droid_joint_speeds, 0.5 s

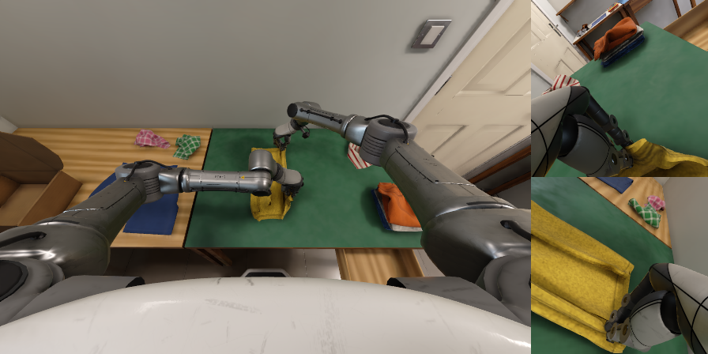R joints 66 25 -73 52 102 -50 -55, 748 -82 834, 2 -8 -100, 15 99 -7, 0, tips 17 44 135, 25 50 134, 9 55 136, -11 52 132. L joints 49 27 -79 108 46 -46 10, 479 -106 848, 0 -6 -100, -14 99 -6, 0, tips 17 -40 135, 26 -55 136, 2 -53 136, -11 -50 130. Torso joints 810. Base. Head 0 56. Camera 128 0 1496, 55 0 -83, 0 -100 0

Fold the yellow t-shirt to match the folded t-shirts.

[0.06, 0.02, -0.13, 0.16, -0.17, 0.07, 0.29, 1.00, 0.000, 0.000, 0.000, 0.000, 0.000, 0.000, 0.000, 0.000, 0.000, 0.000, 0.000, 0.000, -0.07, 0.16, 0.06, 0.13, 0.02, 0.16, -0.07, 1.00, 0.000, 0.000, 0.000, 0.000, 0.000, 0.000, 0.000, 0.000, 0.000, 0.000, 0.000, 0.000, 0.000, 0.000, 0.000, 0.000, 0.00, 0.00]
